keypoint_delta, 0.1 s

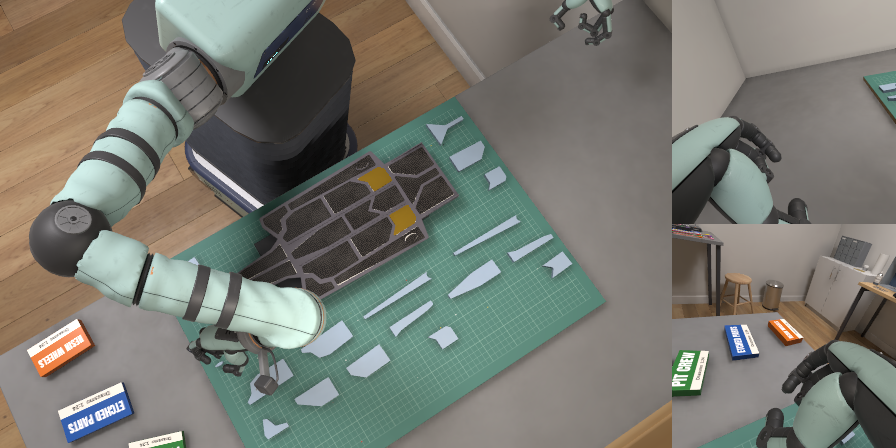R -182 895 27, -18 87 -47, -93 0 36, 10, tips 15 23 90, 15 56 91, 6 37 62. L 417 882 590, -27 87 -42, -84 0 54, 26, tips 13 -12 91, 13 -66 92, 6 -37 62. Base. Camera 1016, 0 96 27, 100 0 0

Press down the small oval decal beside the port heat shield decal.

done
